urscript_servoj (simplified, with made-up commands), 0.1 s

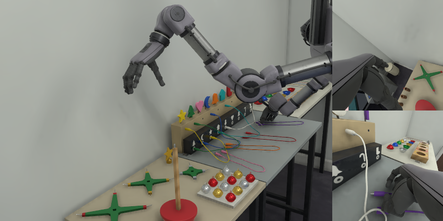R joints -43 42 86 -17 -49 159, 180 -649 4, 43 -13 -89, -33 -94 -2, 7, tips 16 31 108, 22 62 110, 5 44 74, -11 40 66, -27 37 60. L joints 69 2 73 158 109 -166, 693 236 497, -6 9 -99, -86 -51 1, 96, tips 15 12 123, 26 -105 124, 5 -106 125, -16 -106 122, -40 -102 103. Torso joints 519. Base. Camera 516 1330 806, 10 -94 -34, -99 -8 -6
right: servoj([-0.7569, 0.7262, 1.5032, -0.2910, -0.8561, 2.7795])
right: rq_move(237)
right: set_thumb([0.016, 0.031, 0.108])
right: set_index([0.022, 0.062, 0.110])
right: set_middle([0.005, 0.044, 0.074])
right: set_ring([-0.011, 0.040, 0.066])
right: set_little([-0.027, 0.037, 0.060])
left: servoj([1.2027, 0.0292, 1.2668, 2.7529, 1.9055, -2.8977])
left: rq_move(0)
left: set_thumb([0.015, 0.012, 0.123])
left: set_index([0.026, -0.105, 0.124])
left: set_middle([0.005, -0.106, 0.125])
left: set_ring([-0.016, -0.106, 0.122])
left: set_little([-0.040, -0.102, 0.103])
set_torso([0.519])
set_base([0.000, 0.000, 0.0000])

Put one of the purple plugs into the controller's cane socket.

right: servoj([-0.7202, 0.6912, 1.4742, -0.3166, -0.8558, 2.7581])
right: rq_move(239)
right: set_thumb([0.015, 0.031, 0.108])
right: set_index([0.022, 0.061, 0.109])
right: set_middle([0.005, 0.043, 0.074])
left: servoj([1.2065, 0.0323, 1.2632, 2.7540, 1.9040, -2.8998])
set_torso([0.518])
